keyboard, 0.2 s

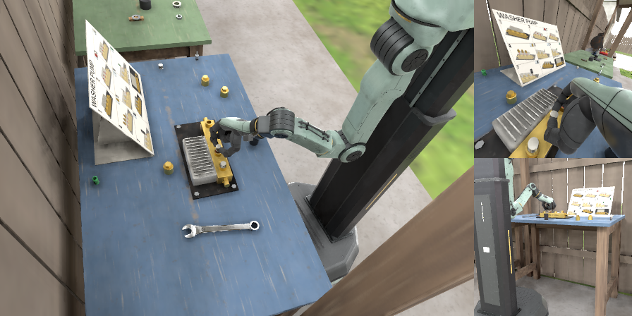R 35 898 699, -38 90 -22, -58 -5 81, 4, tips 22 40 128, 24 72 130, 8 54 76, -14 51 67. Base. Camera 1817, 9 80 60, 99 -11 0

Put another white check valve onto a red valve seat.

> a1 f3 x4
